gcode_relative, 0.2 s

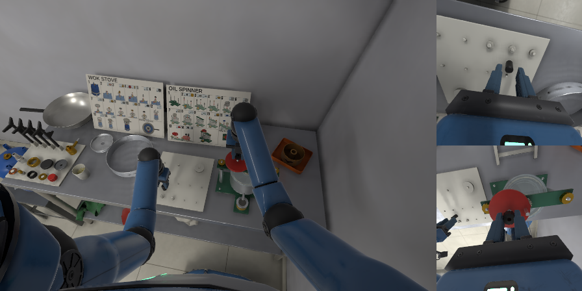R 562 15 258, 0 0 -100, 5 -100 0, 24. L 475 335 65, 0 0 -100, 0 100 0, 32. Base. Camera 102 13 951, 58 10 -81, 17 -98 0

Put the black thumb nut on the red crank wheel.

T1 G91 G1 X0.1 Y0.0 Z-3.6 A0.0 B0.0 C0.6 S0.0
T2 G91 G1 X0.9 Y0.2 Z-3.7
